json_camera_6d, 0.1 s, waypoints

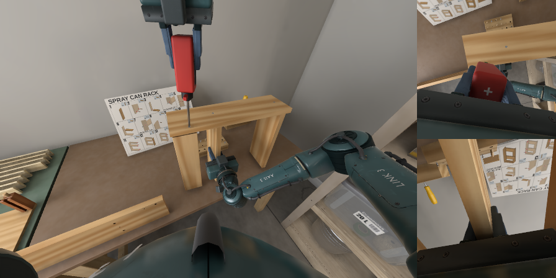R 20 44 576, -30 -62 72, -95 21 -21, 18. L -50 -168 304, -2 57 82, 100 7 -3, 42. Base. Head 0 42. Camera 570, 0 -74 -67
{"right": {"position": [0.020, 0.044, 0.576], "rotation": [0.027, 0.753, 0.657, -0.955, 0.214, -0.207], "gripper": 0.018}, "left": {"position": [-0.050, -0.168, 0.304], "rotation": [0.076, -0.819, 0.568, 0.997, 0.072, -0.029], "gripper": 0.042}, "base": [0.000, 0.000, 0.000], "head": [-0.001, 0.735]}

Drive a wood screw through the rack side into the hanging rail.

{"right": {"position": [0.018, 0.037, 0.571], "rotation": [0.024, 0.744, 0.668, -0.951, 0.223, -0.214], "gripper": 0.000}, "left": {"position": [-0.049, -0.162, 0.309], "rotation": [0.076, -0.825, 0.560, 0.997, 0.060, -0.047], "gripper": 0.032}, "base": [0.000, 0.000, -0.001], "head": [0.004, 0.735]}
